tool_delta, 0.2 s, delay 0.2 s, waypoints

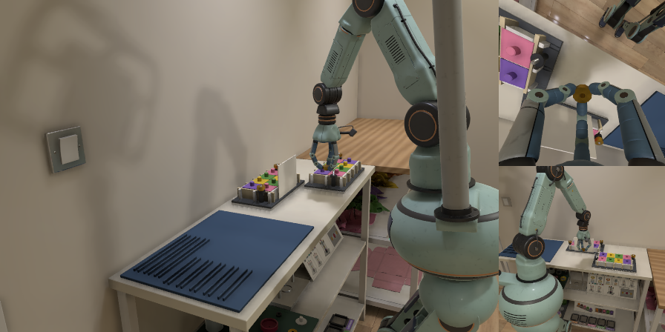R 254 411 1398, 0 100 -1, -53 -1 -85, 23, tips 0 -18 147, 17 10 147, -17 10 146. Base. Camera 537, -1 28 96, 100 4 0

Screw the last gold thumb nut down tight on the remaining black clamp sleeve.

R491419503500500454486t500513494i484489491m514491492
